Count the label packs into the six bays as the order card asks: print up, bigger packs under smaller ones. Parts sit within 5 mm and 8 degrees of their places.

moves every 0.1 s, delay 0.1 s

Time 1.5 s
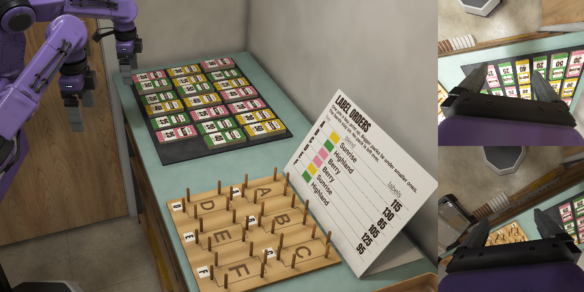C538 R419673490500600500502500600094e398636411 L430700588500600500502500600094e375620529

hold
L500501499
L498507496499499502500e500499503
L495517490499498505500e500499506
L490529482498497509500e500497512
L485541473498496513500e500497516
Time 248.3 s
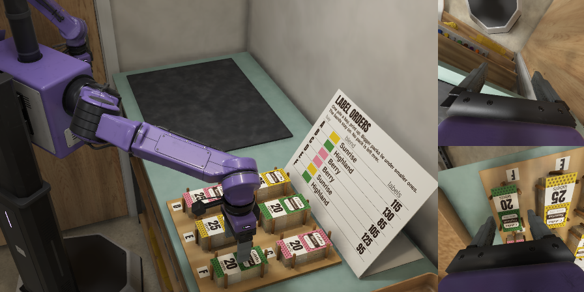C538 R512724431500600500466500594069e436652460 L378731627500600500436500577094e319618622

Re525470531
Re527474532
Re528478532
Re529482532
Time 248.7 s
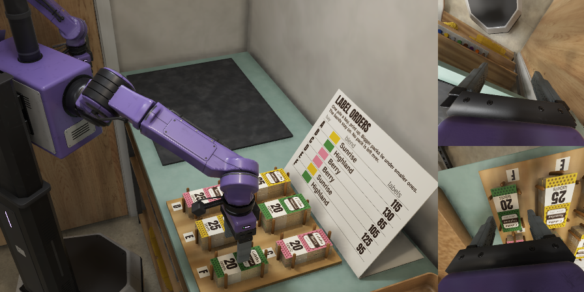C538 R513724431500600500466500594069e444641470 L378731627500600500436500577094e319618622

Re530486532
Re531490533
Re532495533
R494494505500501500525e523491533
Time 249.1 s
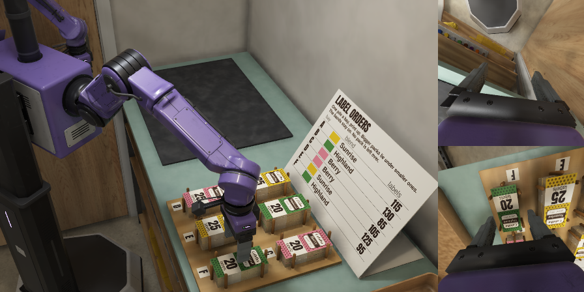C538 R513724431500600500466500594069e456636483 L378731627500600500436500577094e319618622

R483482516e506480536
R473474526501500500500e509475554
R470474529501500500500e526485572
R472481527e545505581
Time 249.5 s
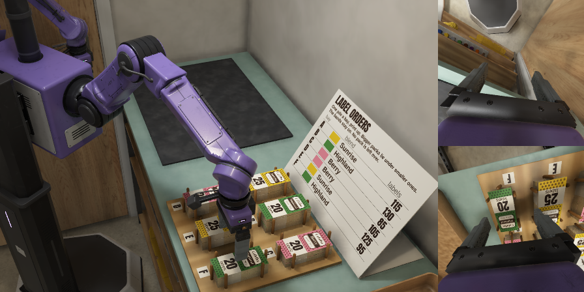C538 R509720434500600500467500594094e458631492 L379731627500600500436500577094e319618622

R478487524e551523577
R480490522e549536570
R475488525e548551567
R470486528e544561561
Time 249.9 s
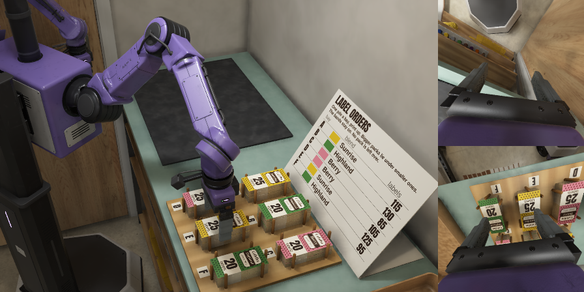C538 R500714444500600500467500594094e476638523 L379731627500600500436500577094e319618622

R472487527e534559548
R479490521500500500500e523548531
R488495512e512528515
R494498505501500500500e505513506
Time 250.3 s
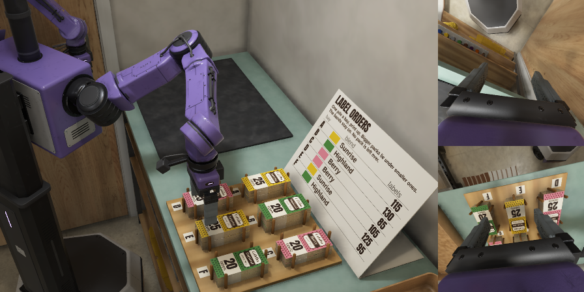C538 R492710452500600499466501594094e485655536 L378732627500600500436500577094e319618622

hold
hold
hold
hold
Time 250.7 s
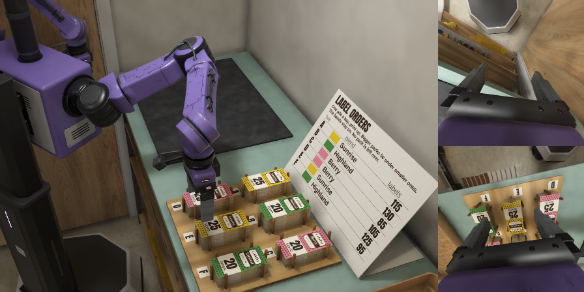C538 R491710452500600500466500594094e486656536 L378731627500600500436500577094e319618622

hold
hold
hold
hold
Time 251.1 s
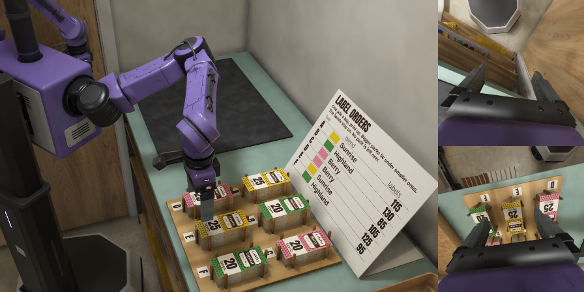C538 R491710452500600500466500594094e486656536 L378731627500600500436500577094e319618622

hold
hold
hold
hold
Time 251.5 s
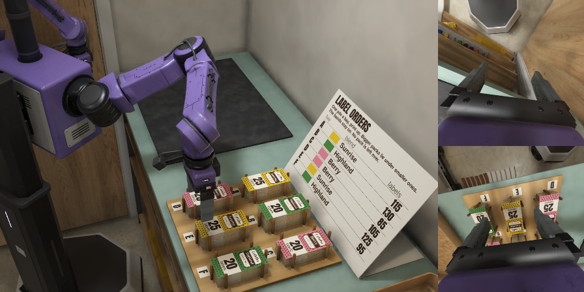C538 R491710452500600500466500594094e486656536 L378731627500600500436500577094e319618622

done
